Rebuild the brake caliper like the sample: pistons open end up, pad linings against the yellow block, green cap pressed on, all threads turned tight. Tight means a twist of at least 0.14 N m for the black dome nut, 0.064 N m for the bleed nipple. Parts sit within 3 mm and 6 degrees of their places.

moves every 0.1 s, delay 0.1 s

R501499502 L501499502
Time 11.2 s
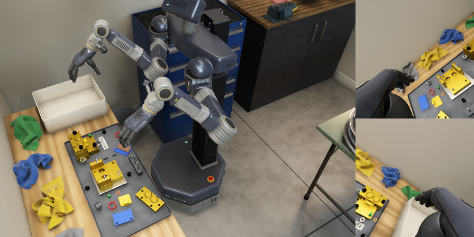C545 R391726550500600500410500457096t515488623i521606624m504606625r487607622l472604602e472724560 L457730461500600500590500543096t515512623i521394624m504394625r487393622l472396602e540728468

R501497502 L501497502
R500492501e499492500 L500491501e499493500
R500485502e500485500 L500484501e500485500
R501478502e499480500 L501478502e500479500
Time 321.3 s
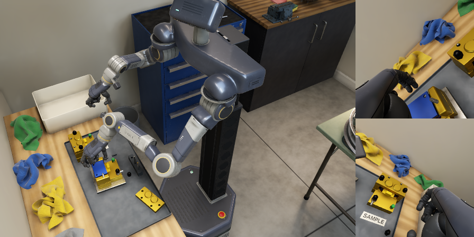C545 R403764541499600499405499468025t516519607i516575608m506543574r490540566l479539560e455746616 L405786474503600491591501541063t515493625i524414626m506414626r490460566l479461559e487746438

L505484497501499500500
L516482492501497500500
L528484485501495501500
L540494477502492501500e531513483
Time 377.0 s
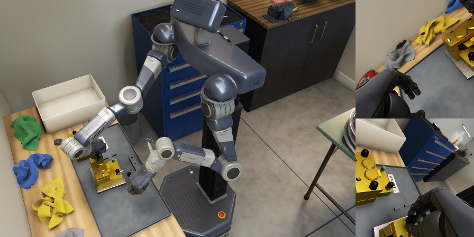C545 R405785481505600506535493593009t514536624i524561626m506558626r490543556l478542551e449719502 L458784438500600500588500547028t515475624i523432626m506432626r490460566l478461560e550770453

R501498504498486501500t500496500i500502500m500503500
R502498504498477501500t500496500i500503500m500504500e541509488
R503498504498469501500t500492500i500508499m500510499r500500503l500499501
R503498503498459501500t501493500i500505500m501509499r500499504l501497503
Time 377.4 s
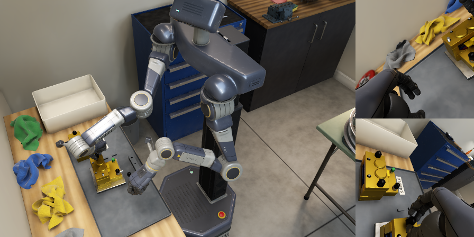C545 R405785482502600504514496599016t514532624i524564626m505561626r490543556l478542551e463722497 L457785437500600500588500547028t515475624i523432626m506432626r490460566l478461560e550770453

R503498503498450501500i500502500m501506500r500498507l501497505
R502498504498445500500m501501500l501498506e562528513
R501499504498444500500r500500503e553525518
R501500504499446500500r500500502l500500503e542524522
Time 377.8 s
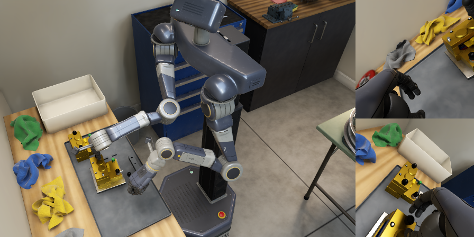C545 R406784482500600500445500583028t515526624i524568626m506569626r490541562l479539555e490733499 L458785437500600500588500547028t515475624i523432626m506432626r490460566l478461560e550770453

R501499503500448500500r500500502e531521521
R500499503501450501500l500500502 Le499500498
R499499503501452501500
R500499503500454500500r500499501
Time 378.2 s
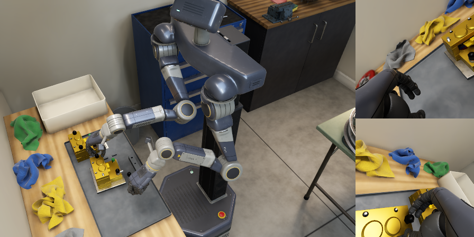C545 R406785483501600500402501518028t515525624i524568626m506569625r490541565l478539559e505742508 L458785438500600500588500547028t515475624i523432626m506432626r490460566l478461560e550770453

R500500502500455500500
R499500502500454500500
R499500502500450500500
R500501501500446499500
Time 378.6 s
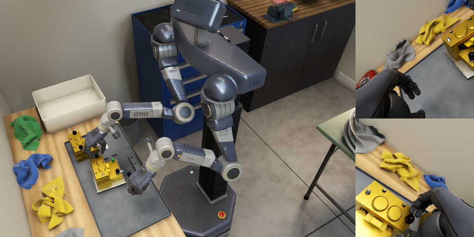C545 R406784484500600500413500450028t515525624i524568626m506569625r490540566l478539560e501750513 L458785437500600500588500547028t515475624i523432626m506432626r490460566l478461560e550770453

R500501501500444499500e450505499
R500501501500444499500
R500500500500444499500e445493497
R500500501500445499500
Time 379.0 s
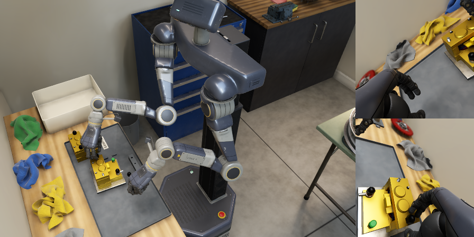C545 R405784484499600501478501402028t515525624i524568626m506569625r490540566l478539560e480753514 L457784438500600500588500547028t515475624i523432626m506432626r490460566l478461560e550769453

R500499501500445499500e449485500
R500499501500447499500
R500499501500460499500e467484501
R500500502500474500500e484476487
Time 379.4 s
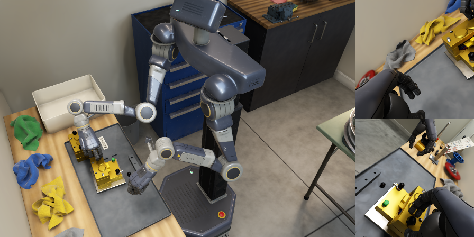C545 R405784483500600500558501419028t515525624i524568626m506569625r490540566l478539560e459748514 L457785438500600500588500547028t515475624i523432626m506432626r490460566l478461560e550769453

R501500501500479500500e492467477
R502499499500479500500e492467481
R501498500500479500500e490473488
R501500501500471500500e486471491
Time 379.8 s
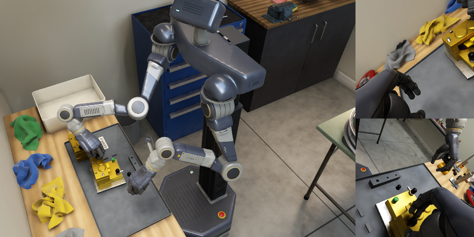C545 R405785483500600500584500445028t515525624i524568626m506569625r490540566l478539560e454736507 L458784438500600500588500547028t515475624i523432626m506432626r490460566l478461560e550769453

R501501501500457500500e481468494
R500500500500451500500e481472499
R500500500501453500500e484480502
R501500500500462501500
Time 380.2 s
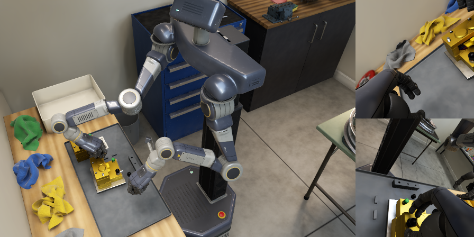C545 R405785483500600500600500502028t515525624i524568626m506569625r490540566l478539560e447723505 L457785437500600500588500547028t515475624i523432626m506432626r490460566l478461560e550769453

R501501501500473501500e497495500
R502502502501485500500
R501500502500495500500
R501500502
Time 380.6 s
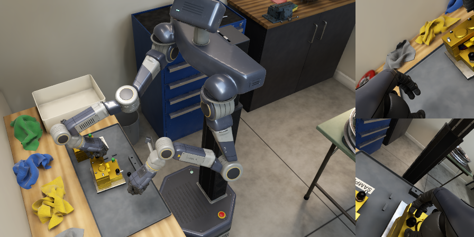C545 R405785482500600500590500544028t515525624i524568626m506569625r490540566l478539560e445720505 L458784437500600500588500547028t515475624i523432626m506432626r490460566l478461560e550769453

R501500501500500500500
hold
hold
Rt500501500i500498500m500499500
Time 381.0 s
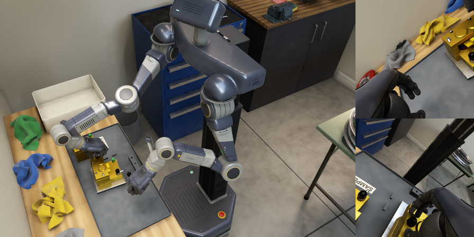C545 R405786482500600500590500545028t515525624i524568626m506569625r490540566l478539560e445720505 L457785437500600500588500547028t515475624i523432626m506432626r490460566l478461560e550769453

Rt500505500i500494500m500495500
R502499502500501500500
Rt500505500i500494500m500495500
R501500501500502500500t500504500i500494500m500495500
R500500502500503500500t500504500i500494500m500495500
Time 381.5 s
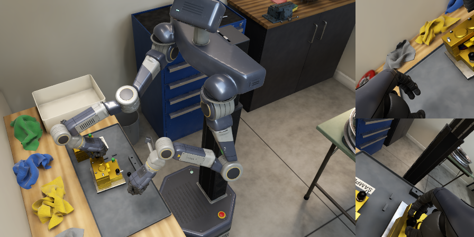C545 R405785482500600500590500544018t515530624i524562626m506564625r490540566l478539560e445721504 L458785437500600500588500547028t515475624i523432626m506432626r490460566l478461560e550769453

R501499502499504500500t500504500i500494500m500495500
R501499502500508500500t500501500i499498500m500499500
R501499502500513500500t501507498i499496498m500497498r500500499l500500499
R501499501500521500500t502514495i498494497m500494497r500500497l501500497
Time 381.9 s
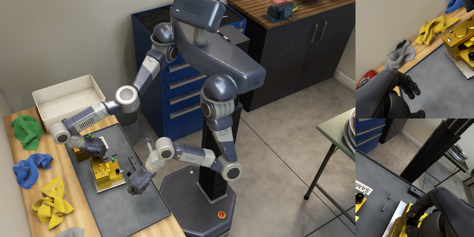C545 R405786483500600500593500536013t515531625i524557626m506560626r490540566l478539560e445721505 L458785437500600500588500547028t515475624i523432626m506432626r490460566l478461560e550769453

R501500501500530500500t502515495i498493497
R501499501499542500500t502512496i499495498r500500497e510496493
R502499501499551501500r500500497l501501497
R502499501500554500500i499494498m499494497e520494488
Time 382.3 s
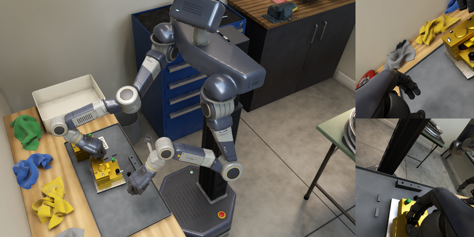C545 R405786482500600500600500490011t515533624i524557625m507560625r490540563l479539557e448720503 L457785437500600500588500547028t515475624i523432626m506432626r490460566l478461560e550769453

R501499501500554500500t502514496i498493498m499493497r500500497
R501499501500554500500t502516495r500500497l500500498e527489486
R501498501500555501500m500493497l500500498
R501499501500555501500t502517495i498492497m500492497r500501497l500500498e536485486
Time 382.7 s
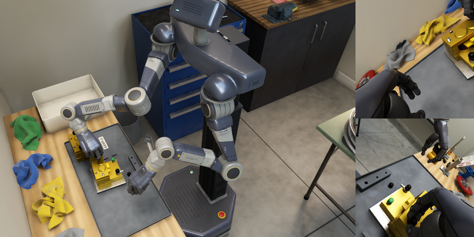C545 R405786482500600500559500420010t515533624i524557625m506559625r490540560l479540554e458717497 L457785438500600500588500547028t515475624i523432626m506432626r490460566l478461560e550769453

R501499501500554500500l500501498
R501499501500554500500e543482490
R500499501501555501500
R500499501501555501500m500491496r499501499l500501499e547477496
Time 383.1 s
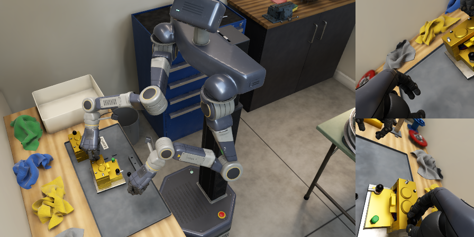C545 R405786482501600500479500402010t514534624i524557625m506560625r491541557l479541551e476710491 L458785437500600500588500547028t515475624i523432626m506432626r490460566l478461560e550769453

R500499502500554501500 Le498500500
R500499503501550500500
R500499502501542501500t503515495i498490497r500502500e506456502
R499498501500524502500
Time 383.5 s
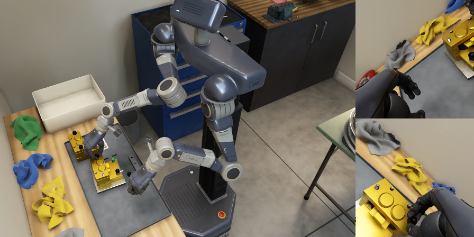C545 R405786482501600500414501449009t515535624i524558626m506561626r490542556l478542551e492697490 L458784437500600500588500547028t515475624i523432626m506432626r490460566l478461560e550769453

hold
Rt502515495i497488496m500489495
hold
hold
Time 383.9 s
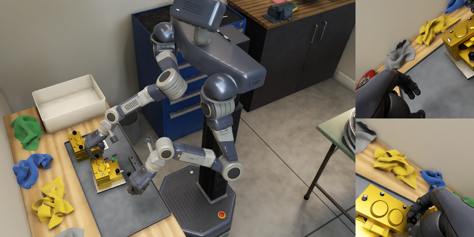C545 R405786482500600499405500469009t516535624i524558626m506560625r490543556l478542551e492689491 L458785437500600500588500547028t515475624i523432626m506432626r490460566l478461560e551768453

Re502505500
Re512520500
Re519534500
Re519538503
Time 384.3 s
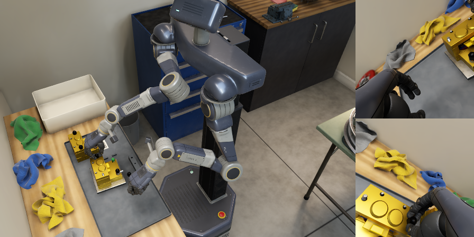C545 R405786482500600499405500468009t516534624i524557626m507560625r490543556l478542551e494694491 L458785437500600500588500547028t515475624i523432626m506432626r490460566l478461560e550769453

Re518541506
Re516544509
Re512545512
Re509547515
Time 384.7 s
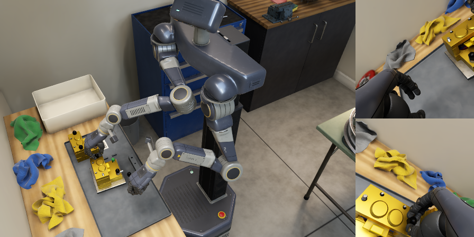C545 R405786482500600500405500468009t516534624i524557626m507560625r490543556l478542551e503711494 L458785437500600500588500547028t515475624i523432626m506432626r490460566l478461560e550769453

R500498501e505545517
Re501544519
Rt501516494i498490496m499490496e498543522
Re494541523
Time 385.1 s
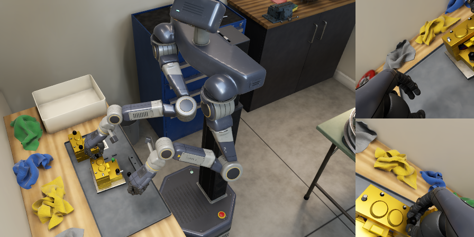C545 R405786482500600500405500468009t516534624i524557626m507559625r490543556l478542551e506731501 L458785437500600500588500547028t515475624i523432626m506432626r490460566l478461560e550769453

R500498501e491538524
Re488536526
Re485533526
Re483528525
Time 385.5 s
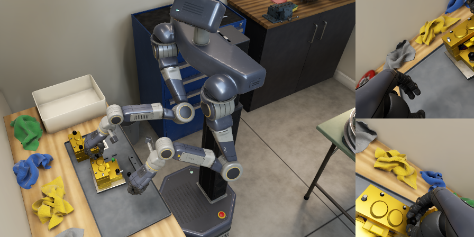C545 R405786482500600500405500468009t515534624i525556626m506559625r490543556l478542551e503749513 L457785437500600500588500547028t515475624i523432626m506432626r490460566l478461560e550769453

Re488517516
hold
R501498501
hold
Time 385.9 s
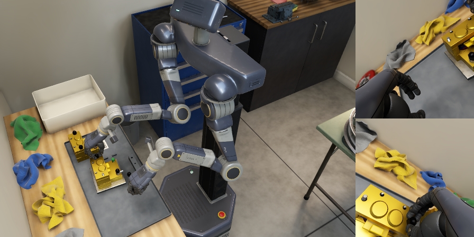C545 R405786482500600500405500468009t515534624i525556626m506559626r490543556l478542551e498757520 L458785437500600500588500547028t515475624i523432626m506432626r490460566l478461560e550769453

hold
R501498501500505500500
R500498501500512500500
R500498501500520500500
R501498501500528501500
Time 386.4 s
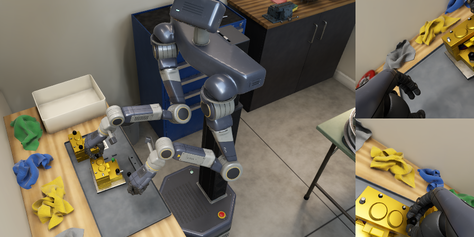C545 R405786482500600500403500476009t515534624i525556625m506559626r490543556l478542551e499756519 L457785437500600500588500547028t515475624i523432626m506432626r490460566l478461560e550769453

R501498501500538501500
R500499501499546500500
R500499501499550500500
R500499501500551500500
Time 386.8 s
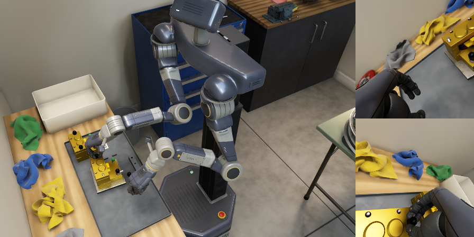C545 R405786482500600500405500531008t515534624i525556625m506559626r490543556l478542551e499749512 L457785437500600500588500547028t515475624i523432626m506432626r490460566l478461560e550769453

R500499501500552500500
R500499501500551501500e458467476
R500499501500547501500
R500499501499541500500
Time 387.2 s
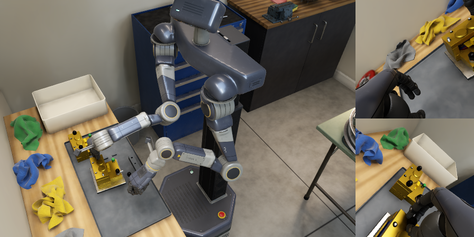C545 R405786482499600501455499589008t514534624i525556625m506559626r490543556l478542551e484737500 L457785437500600500588500547028t515475624i523432626m506432626r490460566l478461560e550769453

R500499501499532500500
R500499501499522500500
R501499501499511500500
hold
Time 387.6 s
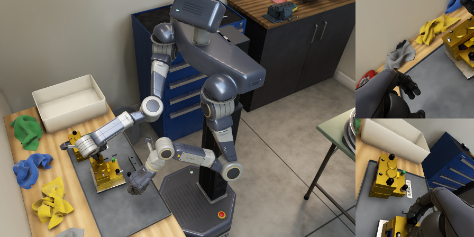C545 R404786482499600502503498600008t514534624i525555625m506559626r490543556l478542551e469728498 L457785437500600500588500547028t515475624i523432626m506432626r490460566l478461560e550769453

Rt503514496i498493498
hold
Rt502510497i498495498m500493497
R501498501499498499500t500504499i499498499m500497499
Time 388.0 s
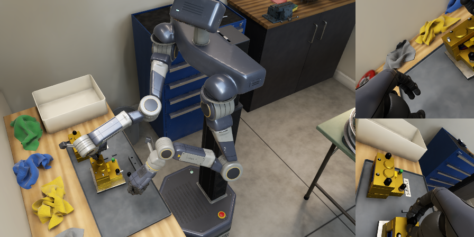C545 R404786482499600502506498600008t514534624i525556626m506559626r490543556l478542551e468728498 L458785437500600500588500547028t515475624i523432626m506432626r490460566l478461560e550769453

R501498501499496499500t500499500i500501500m500501500
R501497501500491500500t500498500i500502500m500502500
R501496501500486500500t500497500i500503500m500503500e516504499
R501496501500477500500t500496499i500503499m500503499
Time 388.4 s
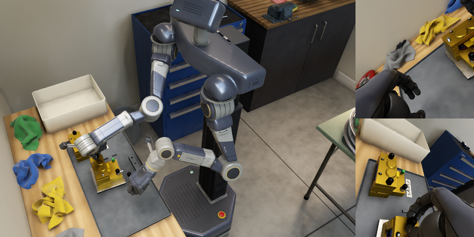C545 R404785482500600501498499600012t514533624i525558626m506562626r490543556l478542551e470729498 L457785437500600500588500547028t515475624i523432626m506432626r490460566l478461560e550769453

R501497501500468500500t500493500i500511499m500508499r500498503l500499503
R502498501500458500500t501494500i499510499m500506499r500499503
R502499501500450499500i499507500m501504500r500498506l501498506e544528518
R502499501501446499500m501500500r500499503l500499503
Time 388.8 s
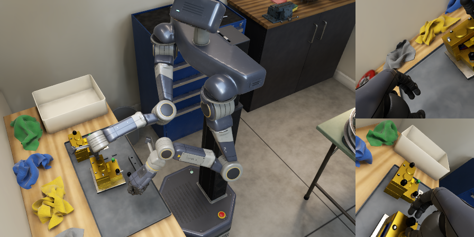C545 R405784482500600500452500588026t514527624i525567625m506568625r490542558l478541553e485737500 L458785437500600500588500547028t515475624i523432626m506432626r490460566l478461560e550769453

R501499502501446500500
R500499502500447500500m500499500r500500502l500500502e523524525
R500499502500448500500r500500503
R500499502500449500500r500500502
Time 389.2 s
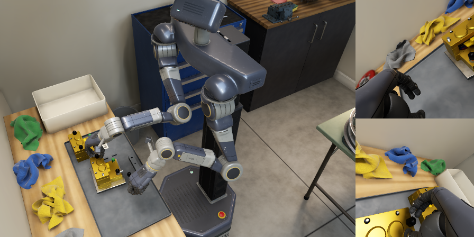C545 R405784481501600500403501525029t515525624i524569625m507569625r490541562l478539556e499749511 L458785438500600500588500547028t515475624i523432626m506432626r490460566l478461560e550770453

R500499502500450500500r500500502l500500502
R500500503500450500500r500500502
R501500502500449499500
R501500502501447499500r500499501l501500501e464505501
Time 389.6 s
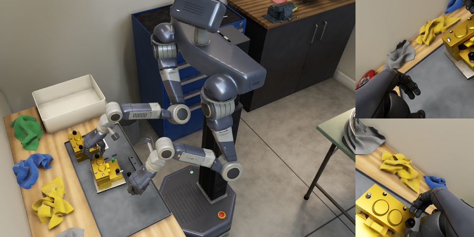C545 R405784482500600501414500450029t515525624i524569625m506568625r490541565l478539559e496757519 L458785437500600500588500547028t515475624i523432626m506432626r490460566l478461560e550770453

R501501502500446499500
R501501501500445498500e453493492
R501501501500445498500
R500500501500445498500
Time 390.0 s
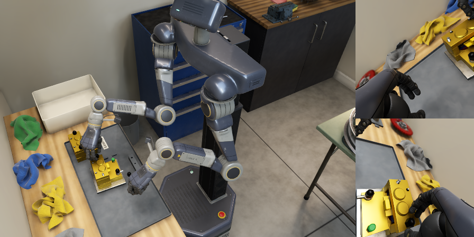C545 R405784482499600501478501403029t515525624i524569625m506568625r490540566l479539560e479757518 L458785437500600500588500547028t515475624i523432626m506432626r490460566l478461560e550769453

R500500502500445499500e451482495
R500499503500455499500
R500499502500470499500
R501500502500478499500
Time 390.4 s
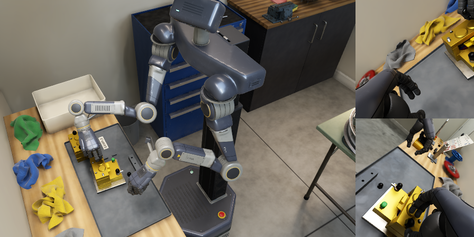C545 R405784482500600501553501415029t515525624i524569625m506568625r490540566l479539560e459751517 L457785437500600500588500547028t515475624i523432626m506432626r490460566l478461560e550770453

R500500502500481500500e486487496
R499501502500482500500e493473480
R501501500500481500500e496466473
R503501499500482500500e496473481
